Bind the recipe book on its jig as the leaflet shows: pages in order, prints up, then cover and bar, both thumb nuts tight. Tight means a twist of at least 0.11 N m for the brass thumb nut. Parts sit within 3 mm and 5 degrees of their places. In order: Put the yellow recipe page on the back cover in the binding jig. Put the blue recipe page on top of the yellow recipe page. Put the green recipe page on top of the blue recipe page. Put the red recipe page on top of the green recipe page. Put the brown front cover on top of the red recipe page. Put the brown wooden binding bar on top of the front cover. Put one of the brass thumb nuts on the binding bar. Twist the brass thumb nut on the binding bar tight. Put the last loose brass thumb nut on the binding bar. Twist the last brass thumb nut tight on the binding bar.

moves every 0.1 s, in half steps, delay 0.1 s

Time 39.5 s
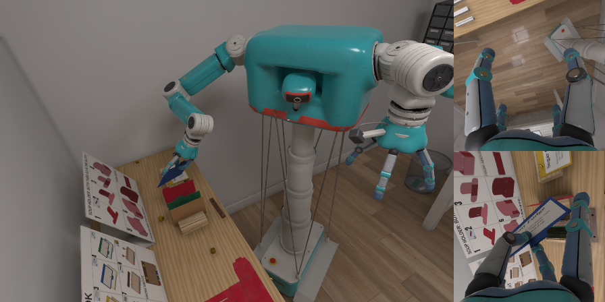C536 R434651443439579502567553448000t500496622i585500618m500505622r421500620e433604508 L572596347501600500419500559126t500573623i573500623m500427623r427500623e640563357

R472540614513466538500
R472546614513464541500
R473550607513466541500
R477552598513466541500
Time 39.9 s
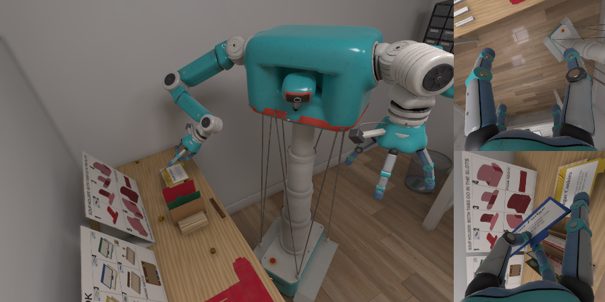C536 R428660467419558491558576472000t500496622i585500618m500505622r421500620e433601528 L572596348501600500419500559126t500573623i573500623m500427623r427500623e640563357

R480556585513466541500
R480560574513464541500
R484566560512464539500
R490570550513466538500
